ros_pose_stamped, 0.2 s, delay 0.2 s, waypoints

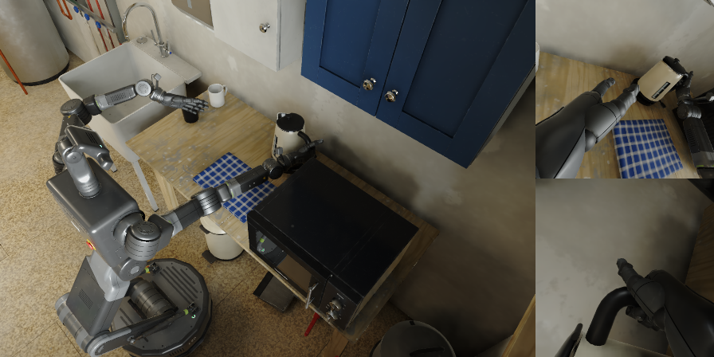R 825 -269 1050, 93 36 10, 36 -93 -1, 0, tips 64 96 79, 21 32 65, 4 35 57, -12 36 59, -30 51 74. L 531 172 1093, -17 -90 -41, -96 7 26, 49, tips 69 -88 87, 34 -146 93, 6 -157 98, -23 -148 93, -49 -124 82. Camera -132 -910 2261, 44 42 -80, 68 -73 0
right_pose: {position: {x: 0.8247, y: -0.2686, z: 1.0504}, orientation: {x: -0.662, y: -0.121, z: -0.727, w: 0.138}}
right_gripper: {position: 0.0000}
right_thumb: {thumb_x: 0.0639, thumb_y: 0.0961, thumb_z: 0.0792}
right_index: {index_x: 0.0211, index_y: 0.0325, index_z: 0.0654}
right_middle: {middle_x: 0.0045, middle_y: 0.0349, middle_z: 0.0569}
right_ring: {ring_x: -0.0120, ring_y: 0.0362, ring_z: 0.0592}
right_little: {little_x: -0.0302, little_y: 0.0510, little_z: 0.0738}
left_pose: {position: {x: 0.5308, y: 0.1717, z: 1.0929}, orientation: {x: 0.622, y: -0.563, z: 0.282, w: 0.466}}
left_gripper: {position: 0.0487}
left_thumb: {thumb_x: 0.0685, thumb_y: -0.0877, thumb_z: 0.0868}
left_index: {index_x: 0.0344, index_y: -0.1458, index_z: 0.0929}
left_middle: {middle_x: 0.0058, middle_y: -0.1568, middle_z: 0.0980}
left_ring: {ring_x: -0.0230, ring_y: -0.1479, ring_z: 0.0935}
left_little: {little_x: -0.0493, little_y: -0.1237, little_z: 0.0816}

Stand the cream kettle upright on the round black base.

right_pose: {position: {x: 0.8262, y: -0.2685, z: 1.0539}, orientation: {x: -0.664, y: -0.107, z: -0.725, w: 0.149}}
right_thumb: {thumb_x: 0.0640, thumb_y: 0.0957, thumb_z: 0.0798}
right_index: {index_x: 0.0222, index_y: 0.0354, index_z: 0.0618}
right_middle: {middle_x: 0.0047, middle_y: 0.0366, middle_z: 0.0554}
right_ring: {ring_x: -0.0120, ring_y: 0.0376, ring_z: 0.0570}
right_little: {little_x: -0.0292, little_y: 0.0510, little_z: 0.0728}
left_pose: {position: {x: 0.5299, y: 0.1721, z: 1.0936}, orientation: {x: 0.624, y: -0.560, z: 0.281, w: 0.466}}
left_gripper: {position: 0.0484}
left_thumb: {thumb_x: 0.0678, thumb_y: -0.0880, thumb_z: 0.0868}
left_index: {index_x: 0.0346, index_y: -0.1453, index_z: 0.0937}
left_middle: {middle_x: 0.0058, middle_y: -0.1572, middle_z: 0.0980}
left_ring: {ring_x: -0.0232, ring_y: -0.1483, ring_z: 0.0937}
left_little: {little_x: -0.0497, little_y: -0.1244, little_z: 0.0816}
